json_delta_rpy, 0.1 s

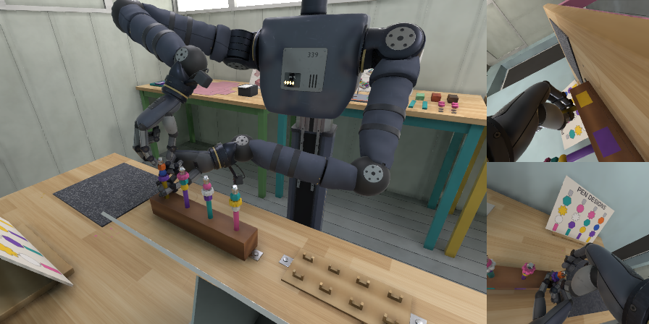R 496 -215 151, 5 4 -100, 87 -50 2, 21, tips 15 29 124, 24 65 125, 7 65 125, -10 40 66, -21 39 59. L 507 -212 65, 96 -11 -26, 12 99 0, 0, tips 14 -40 124, 24 -54 126, 5 -48 125, -10 -43 56, -22 -42 51. Base. Camera 885 204 407, -79 -41 -46, -45 89 -3

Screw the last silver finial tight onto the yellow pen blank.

{"right": {"position": {"x": -0.4, "y": -0.1, "z": -0.3}, "rotation": {"roll": -0.7, "pitch": -0.5, "yaw": 11.1}}}
